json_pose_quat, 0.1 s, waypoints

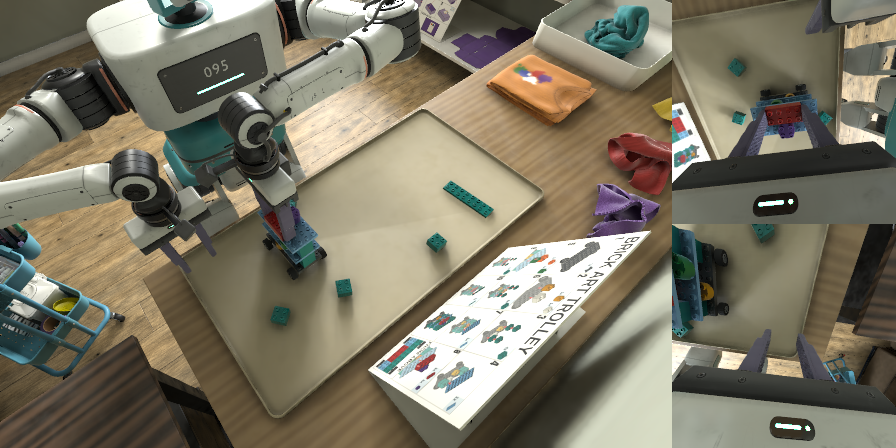R 333 -209 94, 0 0 -100, 9 -100 0, 48. L 390 -39 147, 1 0 -100, -100 -9 -1, 62. Base. Camera 804 -149 761, -47 27 -84, 56 83 -5
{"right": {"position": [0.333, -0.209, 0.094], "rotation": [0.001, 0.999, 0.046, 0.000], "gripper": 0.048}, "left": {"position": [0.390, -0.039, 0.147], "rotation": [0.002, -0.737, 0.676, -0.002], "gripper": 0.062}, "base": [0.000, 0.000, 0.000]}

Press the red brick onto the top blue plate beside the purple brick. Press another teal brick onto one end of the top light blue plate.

{"right": {"position": [0.334, -0.209, 0.095], "rotation": [-0.001, 0.999, 0.047, 0.002]}, "left": {"position": [0.390, -0.038, 0.137], "rotation": [0.003, -0.736, 0.677, -0.001], "gripper": 0.053}}
